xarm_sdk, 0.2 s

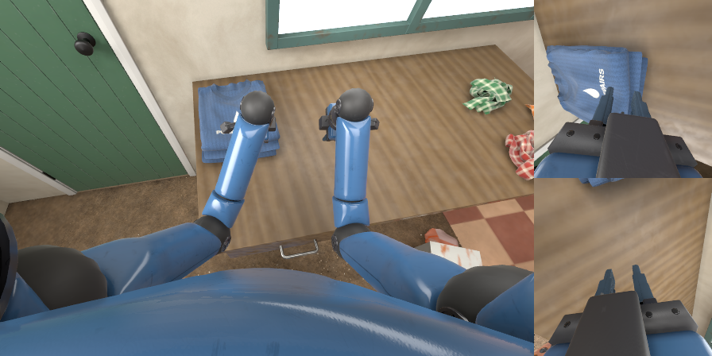R 586 -170 935, 42 3 -91, 91 6 42, 34. L 571 45 935, 42 3 -91, -90 -7 -42, 34. Base. Camera 95 2 1523, 47 2 -88, 4 -100 0
right.set_servo_cartesian([586.5, -169.7, 935.3, 155.3, 0.0, 93.8])
right.set_gripper_position(307)
left.set_servo_cartesian([571.0, 45.4, 935.0, -155.0, -0.1, -85.9])
left.set_gripper_position(309)
base.move(0.0, 0.0, 0.0)

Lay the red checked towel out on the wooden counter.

right.set_servo_cartesian([586.2, -169.5, 935.6, 155.3, 0.0, 93.8])
left.set_servo_cartesian([570.8, 45.7, 935.2, -155.0, -0.1, -85.9])
base.move(-23.1, -26.7, -2.2)
